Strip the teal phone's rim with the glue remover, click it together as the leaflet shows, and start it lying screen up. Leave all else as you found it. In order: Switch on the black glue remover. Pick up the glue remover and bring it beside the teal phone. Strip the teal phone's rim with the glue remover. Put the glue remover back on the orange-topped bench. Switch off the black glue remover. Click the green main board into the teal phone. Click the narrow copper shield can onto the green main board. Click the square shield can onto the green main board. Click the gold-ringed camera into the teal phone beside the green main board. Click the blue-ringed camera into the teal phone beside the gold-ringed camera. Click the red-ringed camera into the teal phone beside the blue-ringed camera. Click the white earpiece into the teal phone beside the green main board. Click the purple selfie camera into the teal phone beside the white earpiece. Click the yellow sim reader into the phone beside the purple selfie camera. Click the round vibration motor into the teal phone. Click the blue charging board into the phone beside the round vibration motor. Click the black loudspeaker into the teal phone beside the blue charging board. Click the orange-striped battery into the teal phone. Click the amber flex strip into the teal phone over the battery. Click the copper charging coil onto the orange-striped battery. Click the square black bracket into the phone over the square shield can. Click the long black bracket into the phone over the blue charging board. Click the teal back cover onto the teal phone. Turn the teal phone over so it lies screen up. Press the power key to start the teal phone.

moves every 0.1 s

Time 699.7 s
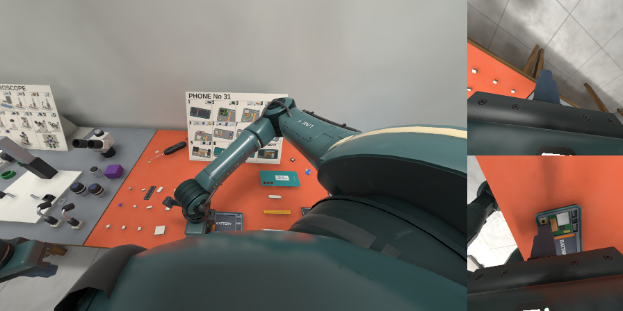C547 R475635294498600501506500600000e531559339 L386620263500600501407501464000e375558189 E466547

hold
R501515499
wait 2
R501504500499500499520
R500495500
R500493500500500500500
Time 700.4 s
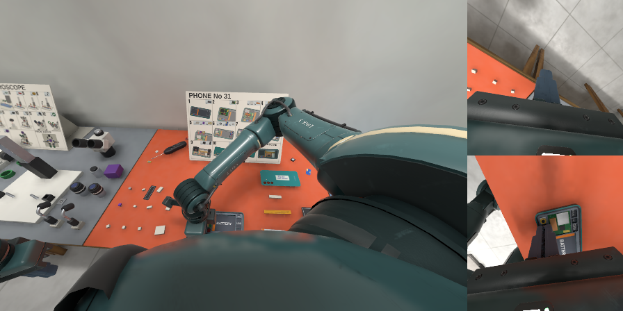C547 R475634294499600500506500600007e532559339 L386620263501600500407501464000e375558189 E466547

R499494500
hold
hold
hold
hold
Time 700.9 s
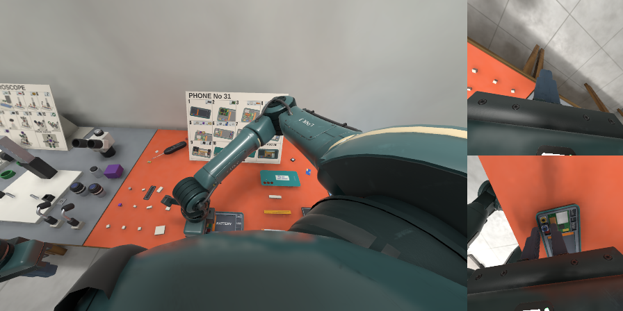C547 R475633294499600500506500600020e532558339 L386620263500600500407501464000e375557189 E466547

R499502500
R498504500
R498505500
R499505500
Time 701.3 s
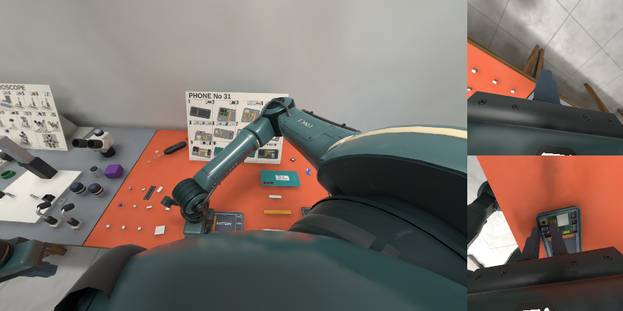C547 R474634294499600500506500600020e531559339 L386620263501600500407501464000e375558189 E466547

R500504500
R500504500
R500503500
R500503500
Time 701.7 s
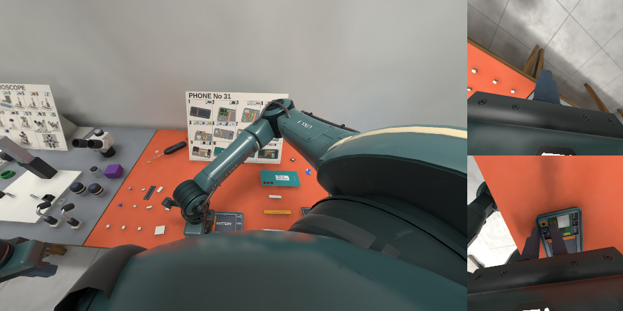C547 R474636294499600500506500600020e531560339 L386620263501600500407501464000e375558189 E466547

hold
hold
hold
R500500500500500500497
hold
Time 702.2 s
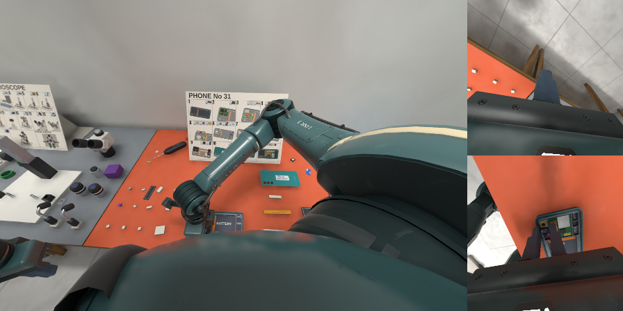C547 R474636294499600500506500600017e531560339 L386620263501600500407501464000e375558189 E466547

R500500500500500500497
hold
R500500500500500500497
hold
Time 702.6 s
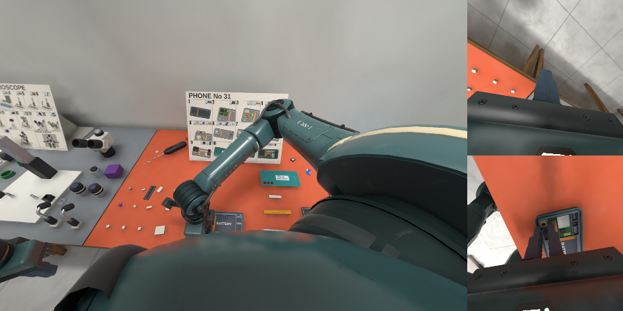C547 R474636294499600500506500600011e531560339 L386620263501600500407501464000e375558189 E466547

R500500500500500500497
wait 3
R500494500
R498489500
R490487500
R480489501
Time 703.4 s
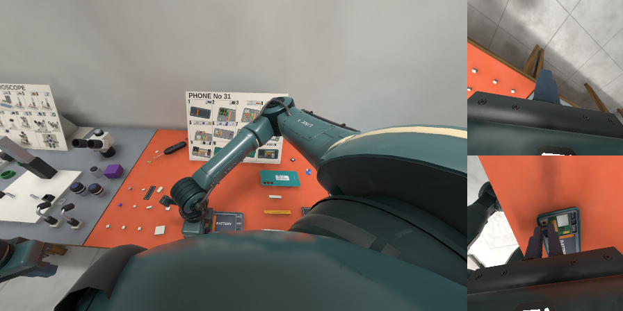C547 R473632294499600500506500600011e530558339 L386620263500600500407501464000e375558189 E466547

R470494502
R465500502
R471508501e476502492
R480513501
